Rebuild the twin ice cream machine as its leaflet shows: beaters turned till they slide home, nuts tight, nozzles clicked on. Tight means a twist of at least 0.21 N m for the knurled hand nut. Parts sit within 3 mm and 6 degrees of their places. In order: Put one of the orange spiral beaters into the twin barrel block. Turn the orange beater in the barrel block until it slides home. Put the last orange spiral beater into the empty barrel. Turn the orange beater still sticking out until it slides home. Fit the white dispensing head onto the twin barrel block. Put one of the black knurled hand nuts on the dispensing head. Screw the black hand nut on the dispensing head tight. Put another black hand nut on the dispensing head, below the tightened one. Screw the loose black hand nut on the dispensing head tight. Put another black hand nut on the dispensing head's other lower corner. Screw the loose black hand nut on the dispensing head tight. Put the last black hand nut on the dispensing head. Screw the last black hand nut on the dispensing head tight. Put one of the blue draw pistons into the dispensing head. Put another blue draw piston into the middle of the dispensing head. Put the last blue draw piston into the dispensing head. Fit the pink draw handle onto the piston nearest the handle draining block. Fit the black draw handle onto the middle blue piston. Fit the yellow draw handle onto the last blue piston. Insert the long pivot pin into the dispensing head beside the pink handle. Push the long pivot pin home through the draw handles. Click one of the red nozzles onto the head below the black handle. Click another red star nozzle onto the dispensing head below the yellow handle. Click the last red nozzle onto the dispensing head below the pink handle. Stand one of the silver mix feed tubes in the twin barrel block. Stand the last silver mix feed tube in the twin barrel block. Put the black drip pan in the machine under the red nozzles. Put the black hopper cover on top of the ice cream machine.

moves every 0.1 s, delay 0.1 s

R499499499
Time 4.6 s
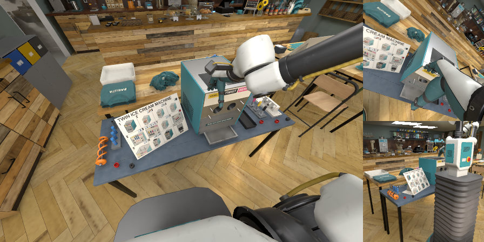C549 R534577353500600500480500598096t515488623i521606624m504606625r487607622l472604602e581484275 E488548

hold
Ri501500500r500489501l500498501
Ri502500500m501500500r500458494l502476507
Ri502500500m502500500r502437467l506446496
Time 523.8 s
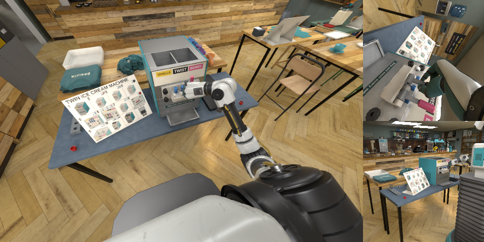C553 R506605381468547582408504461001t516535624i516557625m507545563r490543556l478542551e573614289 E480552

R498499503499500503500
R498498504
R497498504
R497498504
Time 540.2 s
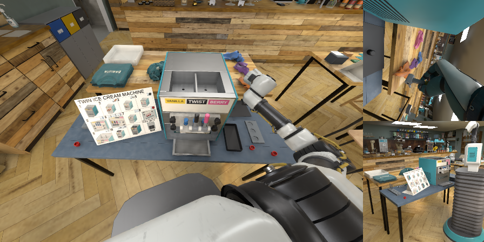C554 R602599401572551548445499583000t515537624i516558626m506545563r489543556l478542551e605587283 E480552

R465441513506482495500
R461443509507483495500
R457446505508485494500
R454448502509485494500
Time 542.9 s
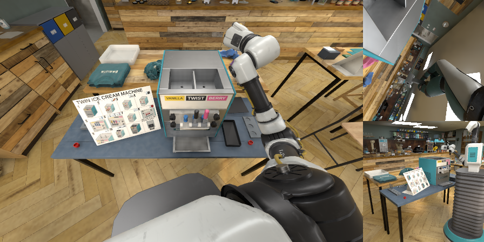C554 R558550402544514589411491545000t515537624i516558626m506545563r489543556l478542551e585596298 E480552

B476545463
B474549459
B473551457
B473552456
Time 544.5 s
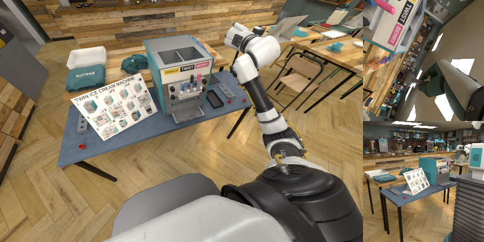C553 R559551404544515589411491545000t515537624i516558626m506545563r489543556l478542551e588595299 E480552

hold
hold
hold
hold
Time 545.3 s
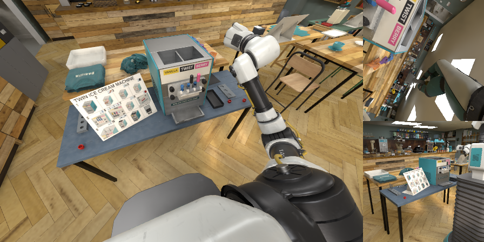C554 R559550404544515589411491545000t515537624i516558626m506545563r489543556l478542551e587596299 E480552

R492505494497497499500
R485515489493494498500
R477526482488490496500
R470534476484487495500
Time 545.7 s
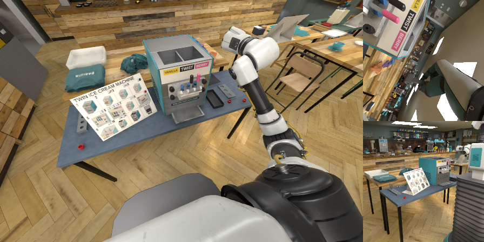C554 R554557400538521590408497539000t515537624i516558626m506545563r489543556l478542551e589596297 E480552

R466538472483485495500t502513496i503484494r500501500
R465538472483484495500
R466538472483483496500
R466538472484482497500
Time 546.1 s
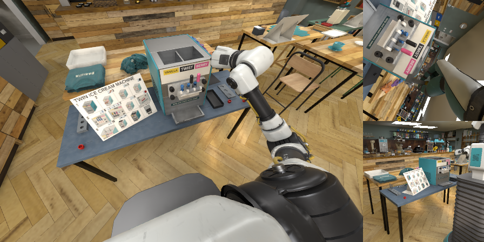C553 R540573389521539590402511518000t515536625i516557626m506545563r490543556l478542551e591597294 E480552

R465538472485481499500
R464538474487480501500
R462537478490479503500
R461537481492479505500
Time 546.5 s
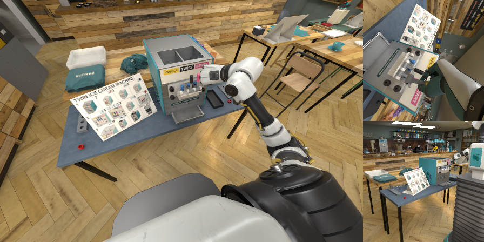C553 R525590379497555584401512489000t515536625i517557626m506545563r490543556l478542551e590601290 E480552

R463533485495482507500
R468528488497485507500
R476520491498488506500
R484513494499492504500
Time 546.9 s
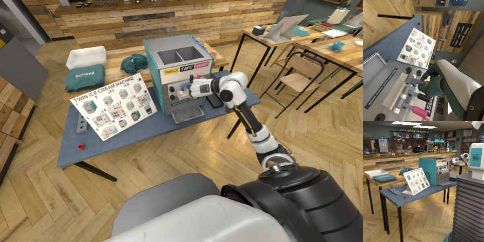C553 R512602374475557578405502467000t515536625i517557626m506545563r490543556l478542551e583609287 E480552

R492506496
R496501498500498501500
hold
hold
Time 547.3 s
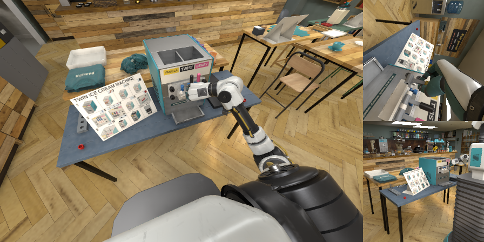C553 R510604373470557576407500463000t515536625i517557626m506545563r490543556l478542551e582610287 E480552

hold
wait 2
R498499503502501501500t503515495i502485494
R497500507505502503500
R494501511506503504500
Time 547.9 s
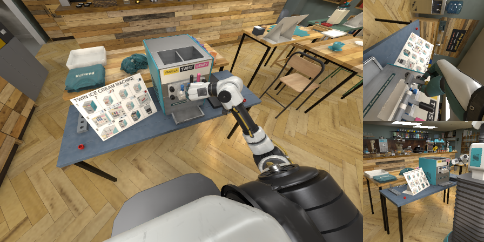C553 R510604374470554578406499465000t516536625i516557625m506545563r490543556l478542551e581611286 E480552

R493501514506503504500
R492500516
R493499515502501501500
R494498512501500500500
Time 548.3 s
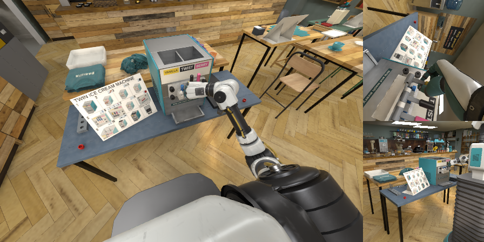C553 R507604381470549582406497467000t516536625i516557625m506545563r490543556l478542551e574615287 E480552

R495498508
R497498504t501514495
hold
hold
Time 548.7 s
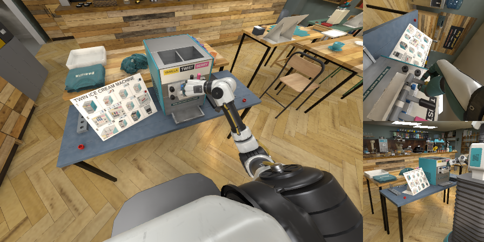C554 R506604383470549582406498467000t516535625i516557625m506545563r490543556l478542551e571615289 E480552

hold
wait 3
R500499499
hold
hold
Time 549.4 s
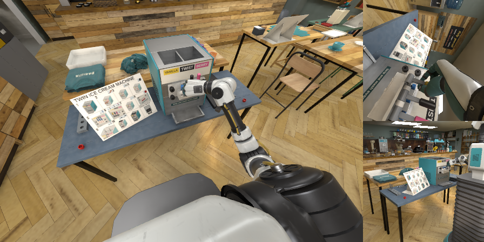C553 R506604383470549582406498467001t516535625i516557625m506545563r490543556l478542551e571615289 E480552

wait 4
R499498499499500499500
R499497500498499498500
R499496501496498496500
R498496502495497494500
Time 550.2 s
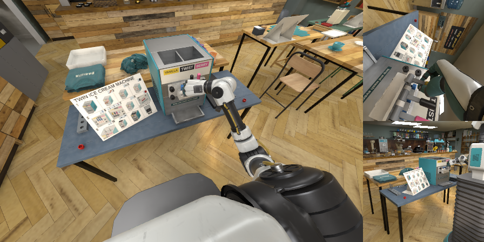C553 R506604384470551581406499466001t516535625i516557625m506545563r490543556l478542551e569614291 E480552

R498496503495497494500
R497497504
R497498504
R497498503
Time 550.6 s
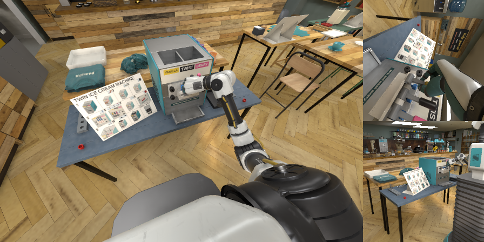C554 R506604385471557577407503463001t516535625i516557625m506545563r490543556l478542551e565613296 E480552

R498498503
R498498504
R497498504
R497498504
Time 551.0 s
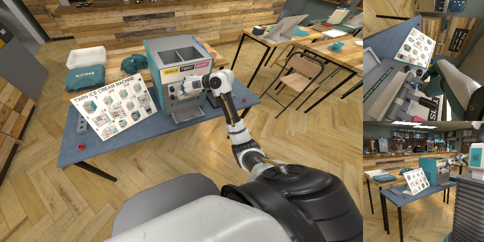C553 R505604387471557577407503463000t516535624i516557625m506545563r490543556l478542551e563613297 E480552

R497499504
R497499504
R497500504
R498499504t500514495
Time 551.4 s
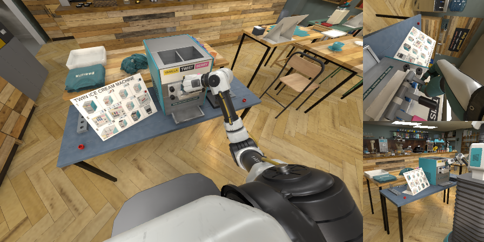C553 R504604389471557577407503463000t516535624i516557625m506545563r490543556l478542551e561613298 E480552

hold
R499499500
hold
hold
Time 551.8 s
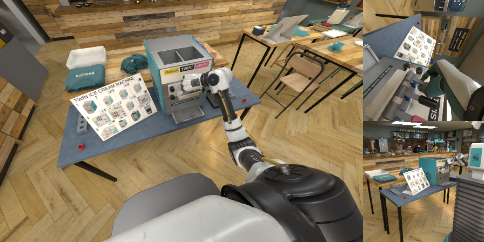C553 R504604390471557577407503463001t516535624i516557625m506545563r490543556l478542551e560613299 E480552

hold
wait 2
R499499499
R500499498
R500498497
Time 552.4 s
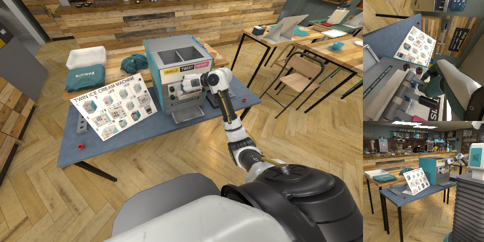C553 R504604390471557577407503463001t516535624i516557625m506545563r490543556l478542551e560613299 E480552

R501498496
R501498495503500501500
R501499494506500502500
R500500494509499503500
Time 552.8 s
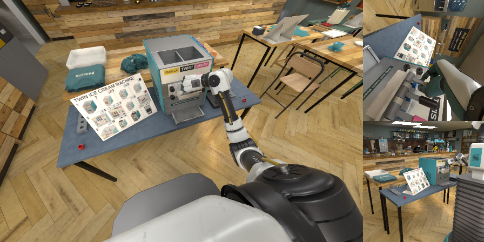C554 R505604388471555578407503463001t516535624i516557625m506545563r490543556l478542551e563614296 E480552

R500500495510499503500
R501500495509500503500
R500500495509500503500
R500500495510500503500
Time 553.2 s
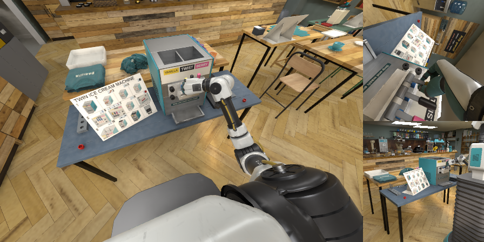C553 R505604387468544584407503463001t516535624i516557625m506545563r490543556l478542551e568616290 E480552

R501500495510500503500
R501499495508500502500
R500499496505500501500
R499499498503500501500
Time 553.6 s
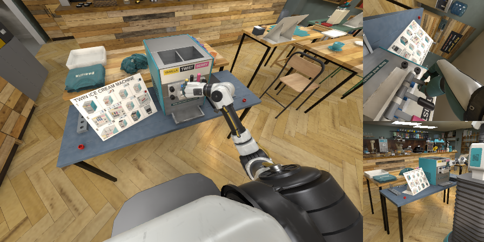C553 R505604386467533589407504464001t516535624i516557625m506545563r490543556l478542551e572616286 E480552

hold
hold
hold
hold
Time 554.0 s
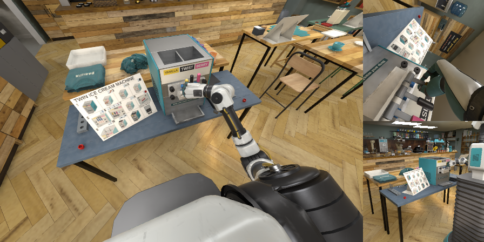C553 R505605386467531589407504464001t516535624i516557625m506545563r490543556l478542551e572617285 E480552

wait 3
R499498499500500499500
R499497500498499499500
R498497501497499499500
R498497501495499499500
R498498502494500498500
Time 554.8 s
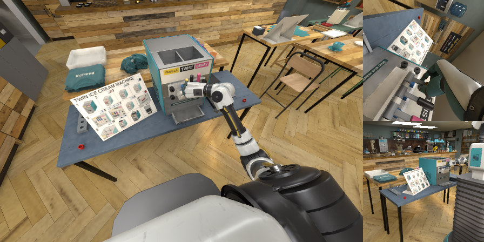C553 R505604386466534588407504463001t516535624i516557625m506545563r490543556l478542551e571616288 E480552

R498498502495500498500
R497498503497500499500
R497498503
R498498503499500500500
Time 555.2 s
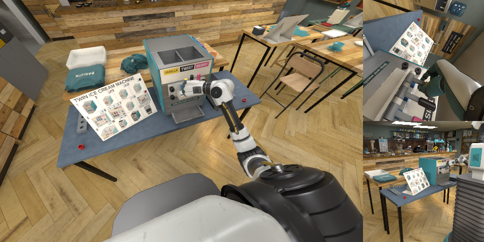C553 R505604387467540585407503462001t516535624i516557625m506545563r490543556l478542551e568616290 E480552

R498498502499500499500
R498498503499500499500
R497498503498500499500
R497498503
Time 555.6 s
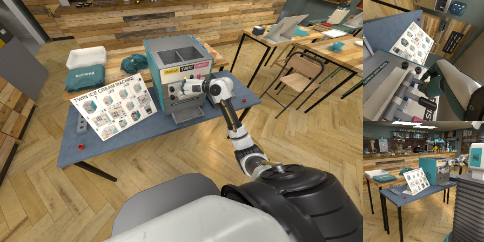C553 R504604389467541585407504462001t516535624i516557625m506545563r490543556l478542551e566615292 E480552

R498498502498500499500
hold
hold
hold
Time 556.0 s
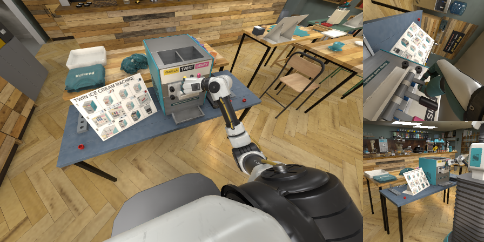C554 R504604390467544584408503462001t515535624i516557625m506545563r490543556l478542551e564615294 E480552

hold
hold
hold
R499499499t500508498i501493498
Rt501500500i500499500
